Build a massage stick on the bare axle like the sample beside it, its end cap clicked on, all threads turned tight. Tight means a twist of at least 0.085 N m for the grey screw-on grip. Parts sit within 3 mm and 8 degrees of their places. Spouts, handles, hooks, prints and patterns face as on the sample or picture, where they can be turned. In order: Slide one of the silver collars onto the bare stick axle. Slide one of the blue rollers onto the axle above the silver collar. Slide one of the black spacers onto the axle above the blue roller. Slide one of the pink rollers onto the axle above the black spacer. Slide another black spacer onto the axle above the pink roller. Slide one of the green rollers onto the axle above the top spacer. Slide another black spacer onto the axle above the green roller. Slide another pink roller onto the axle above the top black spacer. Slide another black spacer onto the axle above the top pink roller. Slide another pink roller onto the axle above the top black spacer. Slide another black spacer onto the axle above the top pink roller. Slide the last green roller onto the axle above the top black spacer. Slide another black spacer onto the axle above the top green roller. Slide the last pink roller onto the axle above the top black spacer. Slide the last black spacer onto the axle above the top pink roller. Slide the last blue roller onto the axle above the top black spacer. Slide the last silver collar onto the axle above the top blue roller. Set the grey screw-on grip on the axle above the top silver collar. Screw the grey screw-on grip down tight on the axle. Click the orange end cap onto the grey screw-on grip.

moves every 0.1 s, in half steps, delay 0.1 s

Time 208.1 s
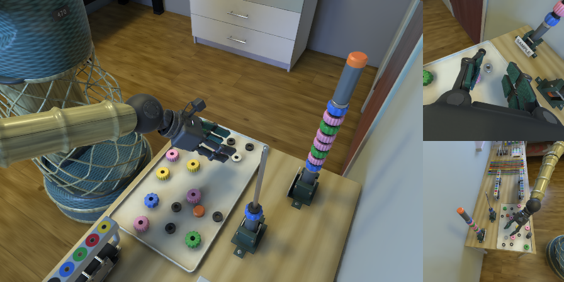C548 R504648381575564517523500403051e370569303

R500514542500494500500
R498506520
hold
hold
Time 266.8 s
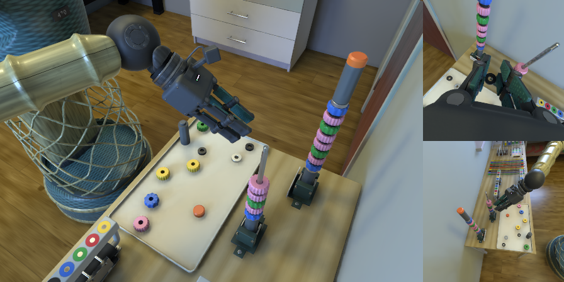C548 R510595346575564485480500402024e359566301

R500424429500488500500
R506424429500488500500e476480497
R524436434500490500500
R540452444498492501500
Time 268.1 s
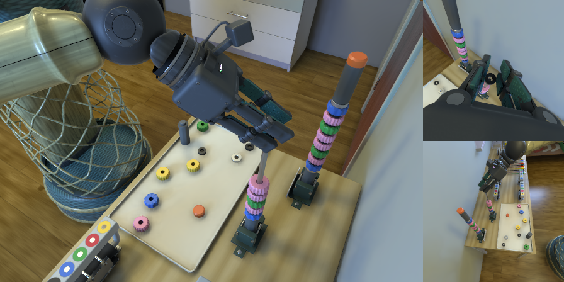C548 R520577325576564493491500400024e360559301

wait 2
R502508501
R504516501
R504524501
R500534500
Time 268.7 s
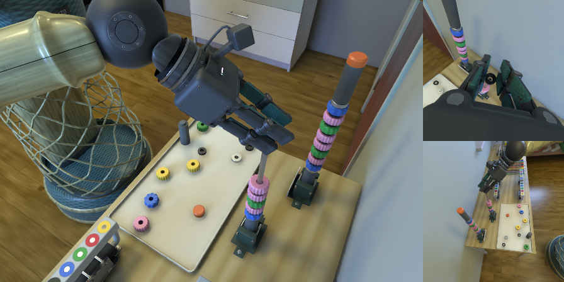C548 R520579325576564493491500400024e361560301

R498552501
R500568500e495534497
R502578501e499540498
R501576502
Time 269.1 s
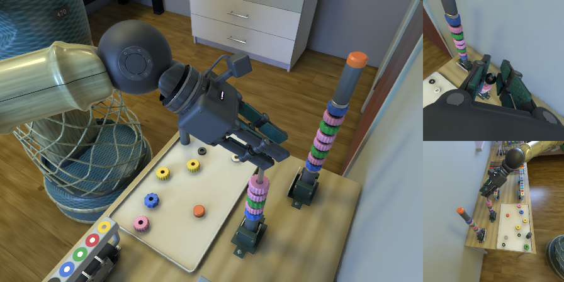C548 R520592325576564493491500400024e360566301

R499558502
R501536502500500500520
R501516502
hold
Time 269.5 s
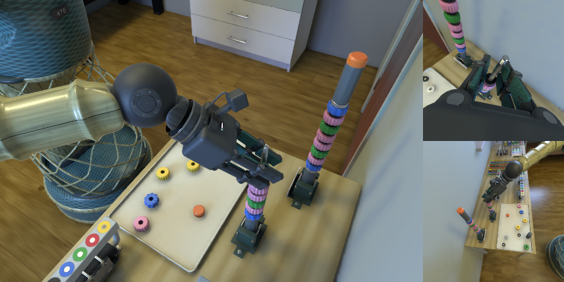C548 R520603325576564493491500400030e359569301

hold
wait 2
R500500500
hold
hold
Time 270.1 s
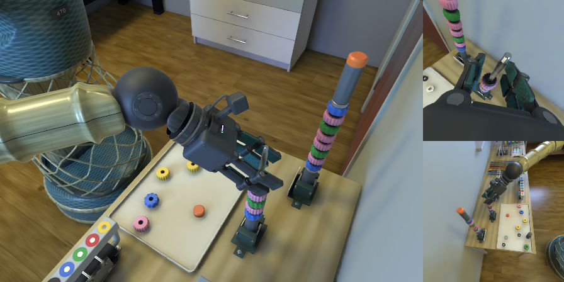C548 R520603325576564493491500400044e359569301

R500500500
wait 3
R480484502e480504496
R457466504500500500507
R436450509
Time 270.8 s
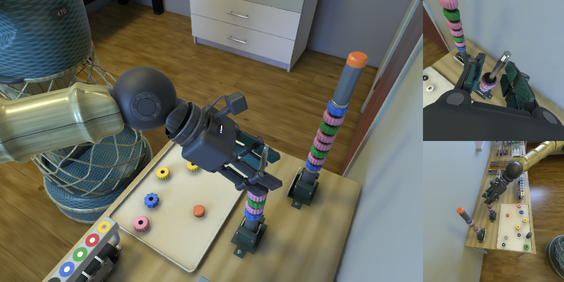C548 R517601325576564493490500400044e355569300

R422438513
R417440523500502500500
R418448533
R430464552501502502500e458492498
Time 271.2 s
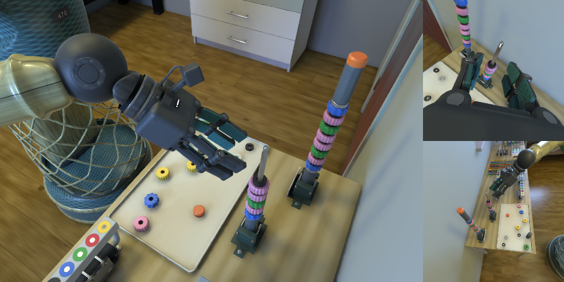C548 R500589329577564492489500401051e340564298

R447482572501502502500
R470508588501502502500
R488526600500502500500
R499534602500504500500
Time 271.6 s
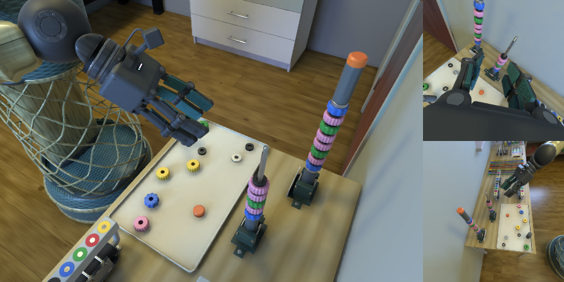C548 R490587345576564490488500401051e340564298

R501538602e560516505
R501538602501502502500
R501538600501502502500
R501536600500504500500
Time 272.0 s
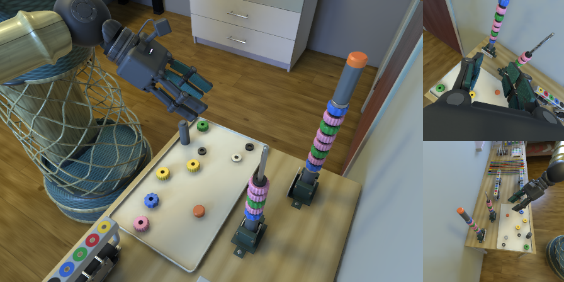C548 R490595367576564488485500401051e354567300

R501538602e582520515
R501540600500502500500
R500542596500504500500
R500550590e584534529
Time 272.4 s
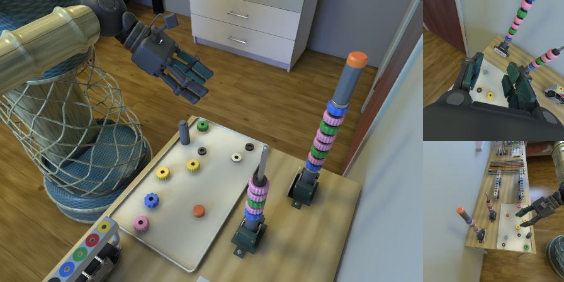C548 R490604388576564486482500402051e373571304

R502564583501502502500
R501580566501504502500
R499592552
R499596538500502500500e532566522
